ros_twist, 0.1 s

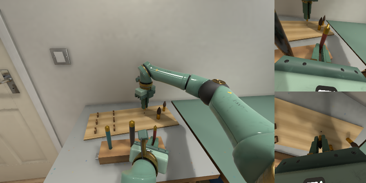R 602 -419 887, 2 0 -100, 7 -100 0, 11. L 405 -294 885, 51 -78 -36, -84 -54 0, 9. Base. Head -38 27. Camera 206 -56 1255, 70 -55 -46, -61 -79 0

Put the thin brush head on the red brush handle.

right_twist: {linear: {x: -0.062, y: 0.031, z: 0.151}, angular: {x: -0.04, y: 0.10, z: 1.74}}
right_gripper: {position: 0.000}
left_twist: {linear: {x: 0.000, y: 0.000, z: 0.000}, angular: {x: 0.00, y: 0.00, z: 0.00}}
left_gripper: {position: 0.000}
cmd_vel: {linear: {x: 0.000, y: 0.000}, angular: {z: 0.00}}
head: {pan: 0.00, tilt: 0.00}
